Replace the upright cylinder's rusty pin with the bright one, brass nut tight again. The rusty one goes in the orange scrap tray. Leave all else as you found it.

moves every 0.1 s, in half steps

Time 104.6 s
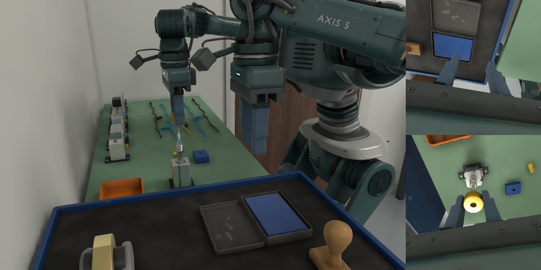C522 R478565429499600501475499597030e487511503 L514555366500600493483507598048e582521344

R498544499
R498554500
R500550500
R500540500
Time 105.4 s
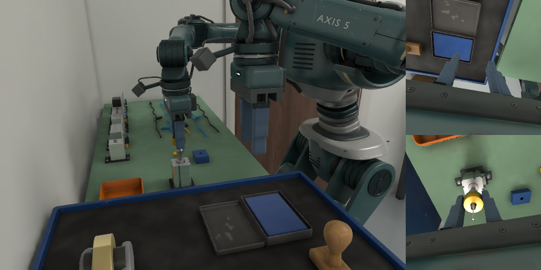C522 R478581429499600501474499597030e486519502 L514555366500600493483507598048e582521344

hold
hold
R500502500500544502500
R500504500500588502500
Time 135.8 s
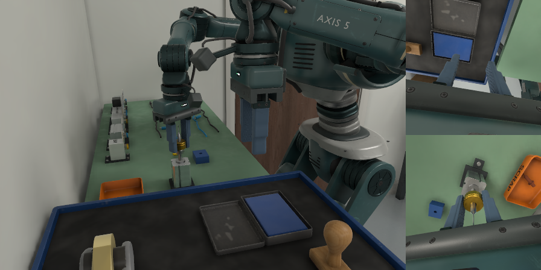C522 R478583429499600501429500430030e488513501 L514555366500600493483507598048e582521344

R500500500500560500500
R500500500498574500500
R500500500498572500500
R500500500498548500500
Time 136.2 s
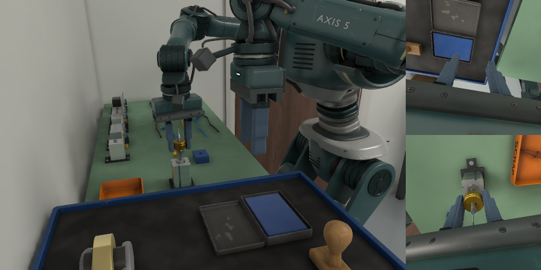C522 R478583429499600501405500470031e488512501 L514555366500600493483507598048e582521344

hold
hold
hold
R500500500500500502511
hold
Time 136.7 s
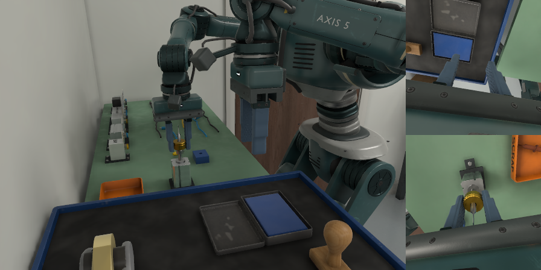C522 R478583429499600501403499474031e488512501 L514555366500600493483507598048e582521344

hold
R500500500500500500500
R500492500500498500504
R500476500500494500500
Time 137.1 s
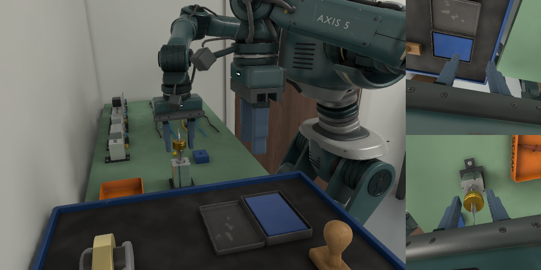C522 R478583429499600501404499474045e488512501 L514555366500600493483507598048e582521344

R500454500500488500507
R500434500500482500500
R501420504500476500508
R504416507500474500500
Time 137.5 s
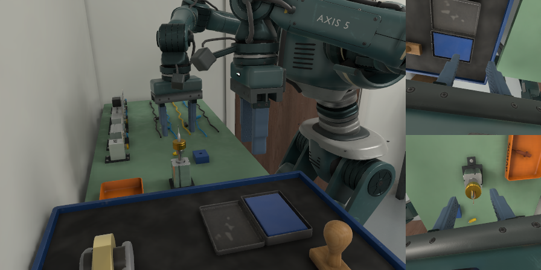C522 R478570429498600501407499462061e489506502 L514555366500600493483507598048e582521344

R511424518500472500506
R518440533500470500500
R523458542500472500503
R520470538500476500500
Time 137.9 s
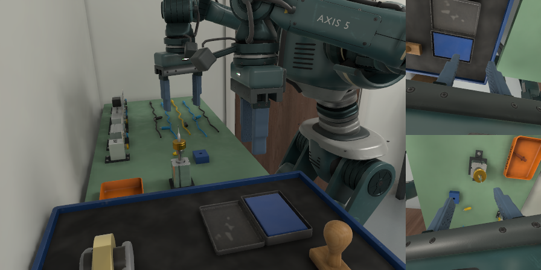C522 R481558434498600500416499446070e488499509 L514555366500600493483507598048e582521344

R513480526500484500500
R507490511
hold
hold
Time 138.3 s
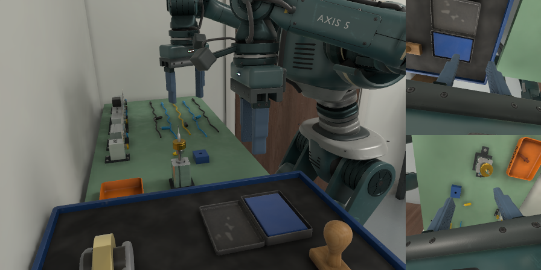C522 R483554438498600500421498438070e488497513 L514555366500600493483507598048e582521344

hold
hold
hold
hold
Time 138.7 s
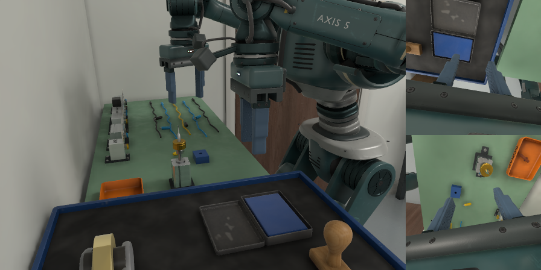C522 R483554438498600500421499438070e488497513 L514555366500600493483507598048e582521344

hold
hold
hold
hold
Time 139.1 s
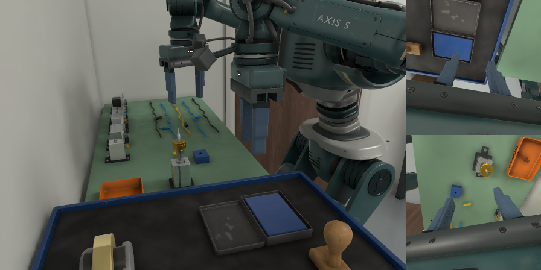C522 R483554438498600500421499438070e488497513 L514555366500600493483507598048e582521344

done
